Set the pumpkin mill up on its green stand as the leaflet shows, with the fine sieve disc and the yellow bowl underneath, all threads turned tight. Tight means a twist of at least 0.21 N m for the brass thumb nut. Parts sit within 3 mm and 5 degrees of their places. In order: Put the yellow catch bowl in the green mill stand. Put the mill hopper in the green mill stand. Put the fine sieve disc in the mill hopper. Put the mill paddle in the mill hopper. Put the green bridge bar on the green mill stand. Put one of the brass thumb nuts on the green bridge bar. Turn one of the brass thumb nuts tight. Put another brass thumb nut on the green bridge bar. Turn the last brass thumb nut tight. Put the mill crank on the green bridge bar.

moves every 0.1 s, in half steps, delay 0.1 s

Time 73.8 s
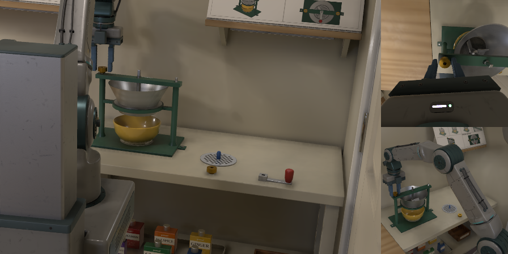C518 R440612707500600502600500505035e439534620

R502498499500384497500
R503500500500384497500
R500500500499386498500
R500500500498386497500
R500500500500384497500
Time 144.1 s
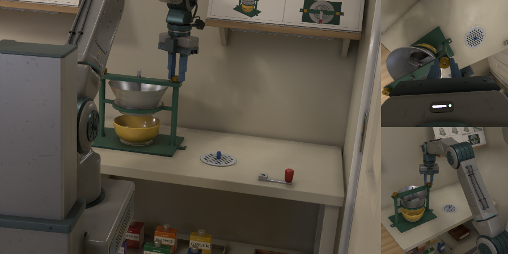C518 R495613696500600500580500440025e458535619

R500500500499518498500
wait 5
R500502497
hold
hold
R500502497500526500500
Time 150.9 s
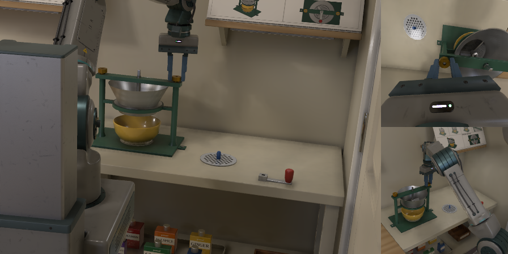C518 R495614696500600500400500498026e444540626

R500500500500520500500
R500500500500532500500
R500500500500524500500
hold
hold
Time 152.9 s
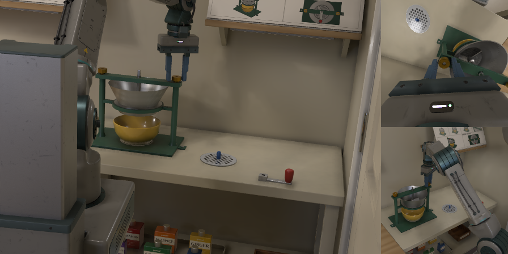C518 R495614696500600500407500463035e444539625

R500500500500382500500
R500498500500382500500
R500500500498380501500
R502500499498380501500
R502500499500382500500
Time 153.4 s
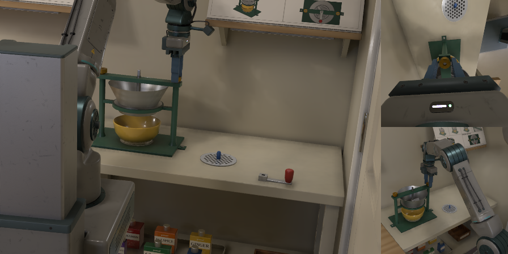C518 R495614696500600500493500400035e452537622

R500500500500382500500
R500500500500380500500
R500500500500380500500
R499498498498390501500
R499500498498432501500
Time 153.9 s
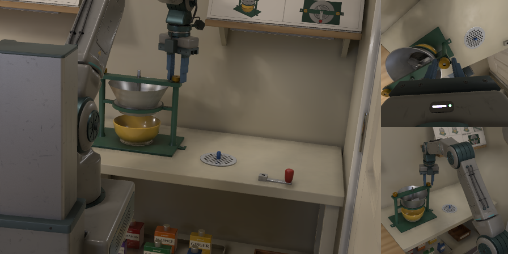C518 R495614696501600500586500449035e458535618

R500502500500476500500
R500500500500496500500
hold
hold
R500500500500500500494
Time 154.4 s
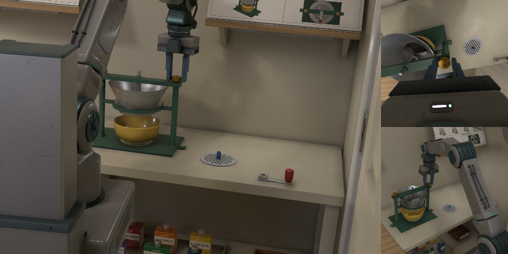C518 R495614696500600500595500468035e460535618

R500500500
R500500500500500500494
hold
R502500499500502500494
hold
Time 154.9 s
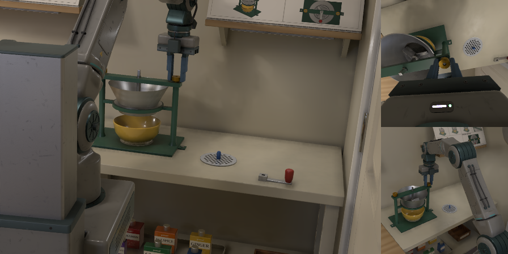C518 R495614696500600500595500468027e460535618

R502500499500504500494
R502500499500522500500
R500500500500544500500
R501500502500548500500
R501500502500538500500
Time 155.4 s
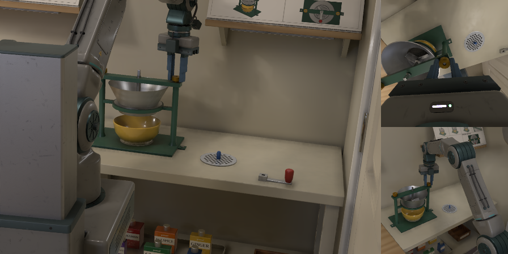C518 R495614696500600500586500449026e459535618

R502500499500522500504
hold
hold
R500500500500514500500
R500500500500524500500
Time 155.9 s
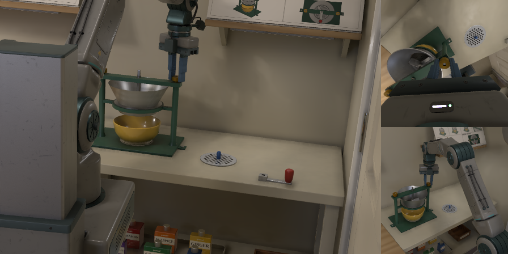C518 R495614696500600500578500437026e459535619

R500500500500518500500
hold
hold
R502500499500514500500
R502500499500524500500
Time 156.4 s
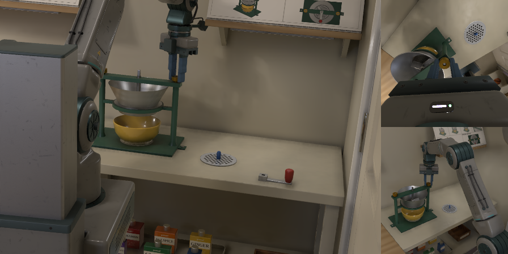C518 R495614696500600500571500430026e458535619

R502500499499518498500
R500500500499508498504
hold
hold
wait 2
R500500500500518500500
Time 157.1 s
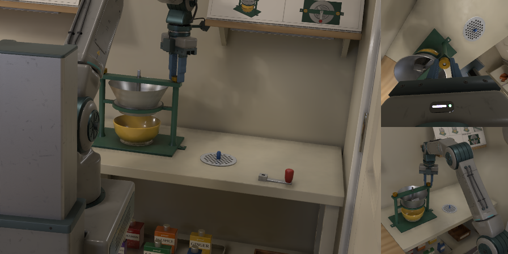C518 R495614696500600500564500423027e457535619

R500500500500532500500
R500500500500524500500
hold
hold
R500500500500526500500
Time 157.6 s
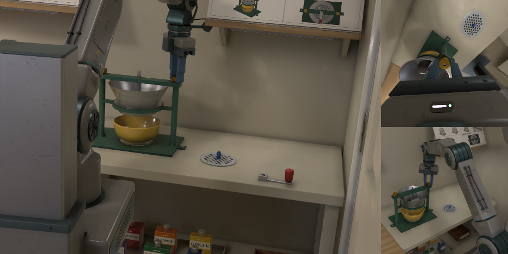C518 R495614696500600500552500414027e456535620

R500500500500546500500
R500500500502536499500
hold
R500500500500502500500
hold
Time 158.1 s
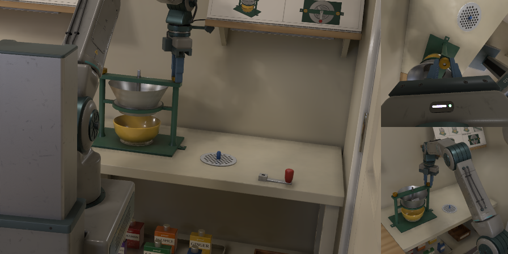C518 R495614696500600500531500405026e455535620

hold
R500500500500542500500
R500500500500578500500
R498500501500558500504
hold
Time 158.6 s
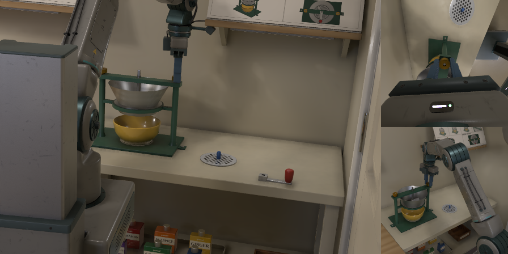C518 R495614696500600500498500400027e453536621

R498500501500504500504
R498500501500502500500
hold
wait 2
R500500500500518500500e489504506
R500500500500532500500
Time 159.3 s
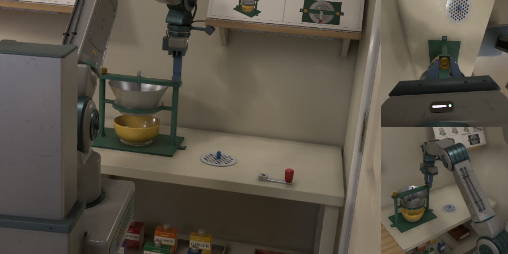C518 R495614696500600500492500400027e453536621

R498500501500524500500
hold
hold
R500500500500526500500
R501500502500548500500
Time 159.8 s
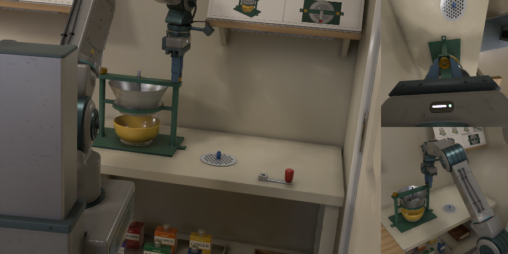C518 R495614696500600500477500403027e451537622

R498500501500536500500
hold
R501500502
hold
R501500502500506500500
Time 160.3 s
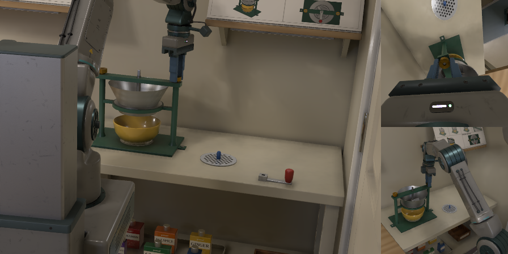C518 R495614696500600500457500410026e450537623

R501500502500542500500
R501500502502574499500
R498500501502556499504
hold
R501500502500506500500
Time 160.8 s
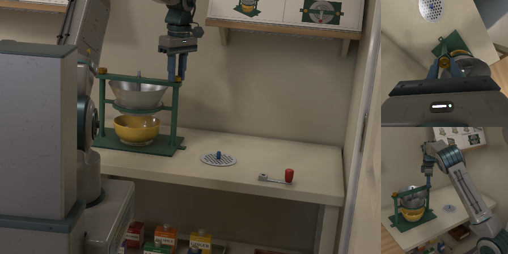C518 R495614696500600500427500431027e447538624

hold
hold
hold
R500500500500514500500
R500500500500524500500
R500500500500518500500
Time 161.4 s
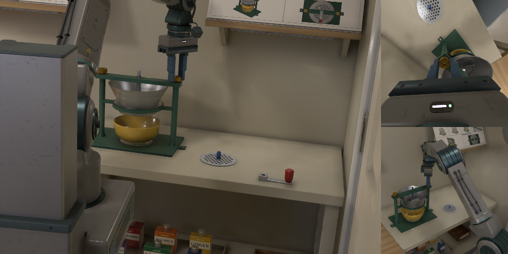C518 R495614696500600500423500436027e447538624

R502500499500508500504
hold
hold
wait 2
R502500499500522500500
R502500499500538500500
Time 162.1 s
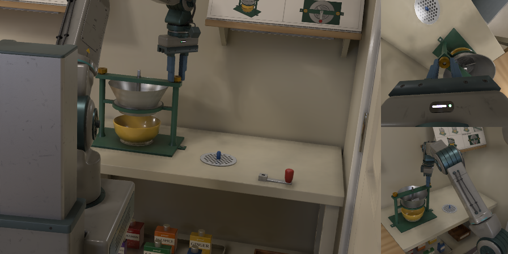C518 R495614696500600500420500440027e447538624

R500500500500528500500
hold
hold
R501500502500502500500
hold
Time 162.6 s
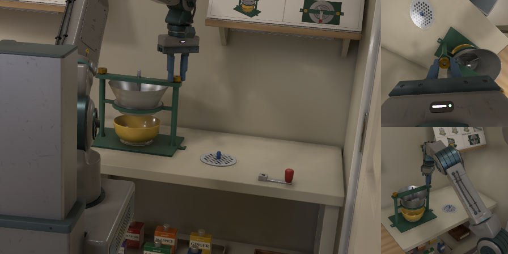C518 R495614696500600500410500456027e446539625

R501500502500516500500
R501500502500544500500
R501500502500548500500
R501500502502526499500
R500500500502508499504
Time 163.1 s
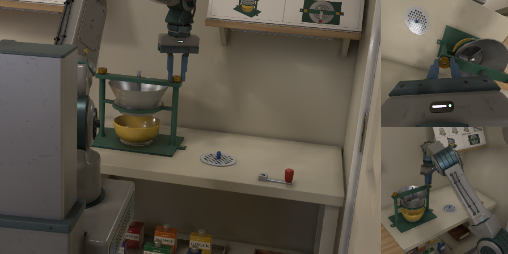C518 R495614696500600500402500480026e445540626

hold
hold
R500500500500498500504
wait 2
R500500500500542500500
R500500500500578500500
R500500500500560500504
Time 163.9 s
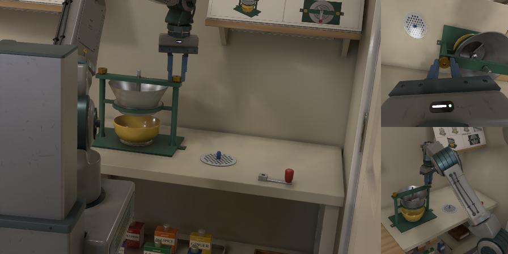C518 R495614696500600500400500501027e444540626

R500500500500524500504
hold
hold
hold
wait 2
R500500500500502500510
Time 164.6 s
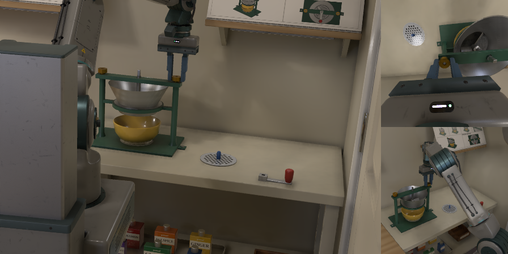C518 R495614696500600500402500519027e442541627

R500500500500502500508
hold
hold
R500500500500476500500
R500500500500434500500
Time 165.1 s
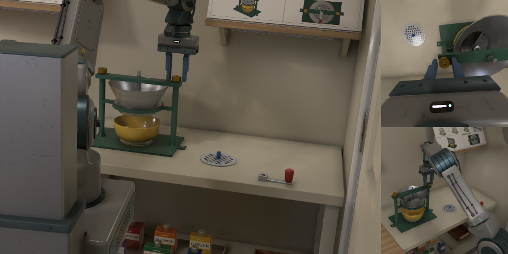C518 R495614696500600500402500518035e442541627

R502500499500406500500
R502500499500396500500
R500500500500396500500
R500498500500396500500
R502498499500396500500
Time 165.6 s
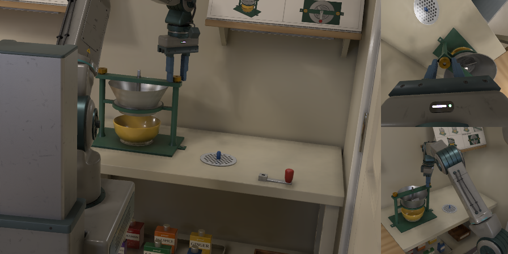C518 R495614696500600500424500435035e447538624

R500500500500396500500
R500500500500420500500
R499500498500460500500
hold
R500500500
